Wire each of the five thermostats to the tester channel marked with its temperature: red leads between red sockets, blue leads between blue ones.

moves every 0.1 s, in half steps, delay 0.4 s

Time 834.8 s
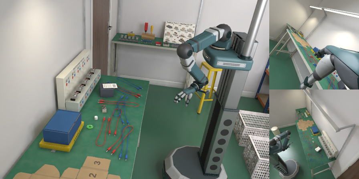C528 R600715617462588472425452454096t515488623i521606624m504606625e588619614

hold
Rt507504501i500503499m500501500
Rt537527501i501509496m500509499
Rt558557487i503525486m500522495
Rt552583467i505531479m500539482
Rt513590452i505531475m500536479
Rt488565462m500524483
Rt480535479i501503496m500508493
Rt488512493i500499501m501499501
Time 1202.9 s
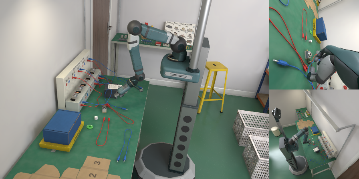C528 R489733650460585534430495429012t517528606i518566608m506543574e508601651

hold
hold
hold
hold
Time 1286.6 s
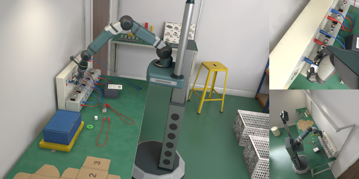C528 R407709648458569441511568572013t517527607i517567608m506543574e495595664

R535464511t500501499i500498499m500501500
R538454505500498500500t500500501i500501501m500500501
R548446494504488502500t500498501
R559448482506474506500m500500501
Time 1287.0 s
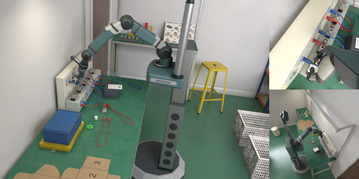C528 R409708648458569441511568572012t517528606i517566607m506543574e496594665

R571478466511454510500
R574514452516438514500
R572536446519430516500
R568538446520430518500
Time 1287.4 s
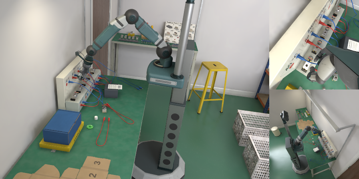C528 R418698649460569440506567574011t517528606i518566608m506543574e503584666

R567536449520430518500
R563534449522430520500
R560534449523430519500
R561532450524430520500
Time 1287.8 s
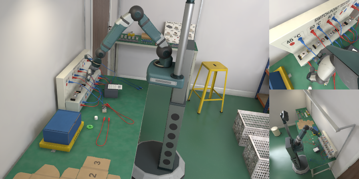C528 R433701639480573435467557575012t518528606i518566608m506543574e510578663

R561532450523430521500
R562530448524432523500
R563532447524432523500
R565534446524432523500
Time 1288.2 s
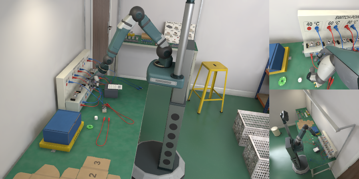C528 R446708630501582443427540556012t518528606i518566608m506543574e511578658

R568536446525432525500
R570536445522434524500
R568542446519440523500
R558548453516450518500
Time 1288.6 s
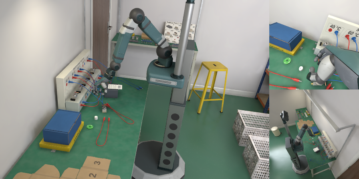C528 R459715621510591461403519518012t518528606i518566608m506543574e511580652

R538556470510468513500
R517556485
R505538497
hold
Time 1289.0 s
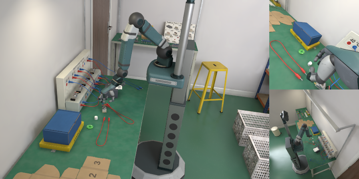C528 R473723611508598480403503476012t518528606i518566608m506543574e511584642

hold
R502498499500500500500
R500500500
hold
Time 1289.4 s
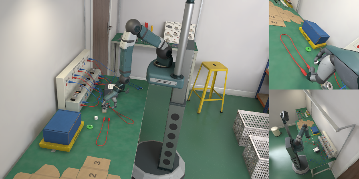C528 R476733609506599484406500466012t518528606i518566608m506543574e506594635

R499514498
R500536496
R500556493500498500500
R499562491
R501562490500498500500
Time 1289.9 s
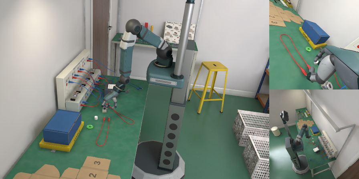C528 R476733609506598484406500466012t518528606i518566608m506543574e506594635

R499562491500498500500
R500558496
R500548500
R501532502
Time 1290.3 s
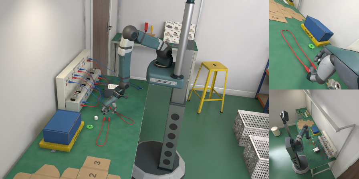C528 R476744607506598484406500465012t518528606i518566608m506543574e502603632

hold
hold
hold
hold
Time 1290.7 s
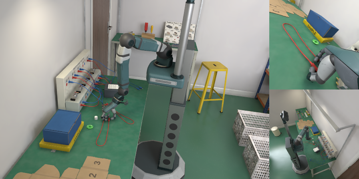C528 R476755606506598484406500465012t518528606i518566608m506543574e498614629

Rt500505500i500496501
hold
Ri500496500
Ri500495500
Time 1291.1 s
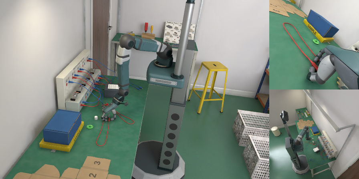C528 R476755606505599484407499464012t518528606i518566607m506544575e498616628

Rt500501500i500495500
Rt500502500
Ri499500500
Rt500500499i500499499m500500499
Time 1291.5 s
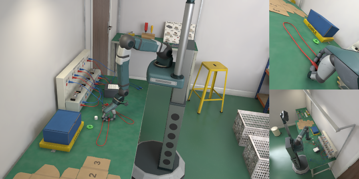C528 R476756606506599484407500464005t518532606i518561608m506544575e498616628

Rt501502498i501497498m500500497
Rt500503498i501495497
R500500500501498502500m500500497
R500500500510486505500t500504499i501495498m500500497
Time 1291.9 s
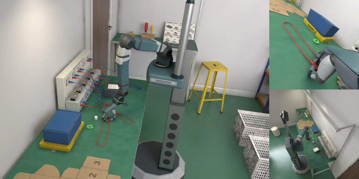C528 R476756606506599484406500465003t518533606i518559608m506543574e498616628

R499498498521470511500m500500497
R499496498527456516500t500502499i500497499m500500497
R501498497532448520500t500501500i500498500m500500497
R501498497532444525500m500500497
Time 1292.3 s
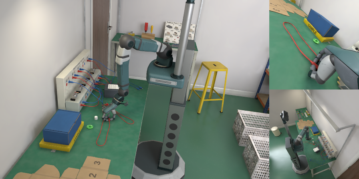C528 R476756606506599485407500463002t518534605i519557607m506544571e498616628

R501498497530444529500
R502500499527444533500
R503500498527446535500
R504500500523448540500m500500501
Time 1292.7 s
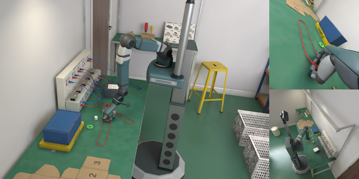C528 R475755607495600505423499436002t518534606i518558608m506544567e499615627

R504502500520452544500t500502499i500496498m500501500
R503502501517454551500i501496498m500501499
R503502501514460553500t501503498i501496498m500501498
R503502501511468548500t501504498i501495498m500500498
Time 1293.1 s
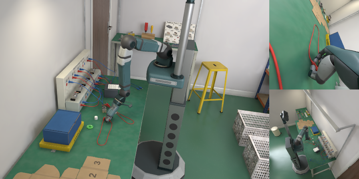C528 R474755607467593517454500411002t518534606i518558608m506544566e500616625

R502502499506476541500m500500498
R500500500504486526500
R500496500
R500486500t500504498
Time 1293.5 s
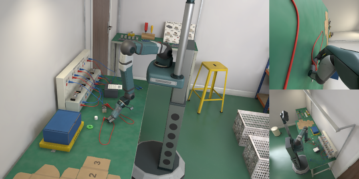C528 R474754607434574511483500401002t518534606i519557608m506545565e500624622

R500476500
R500466500
R500466500t500506498i501494498
R498476501t500504499i501496498
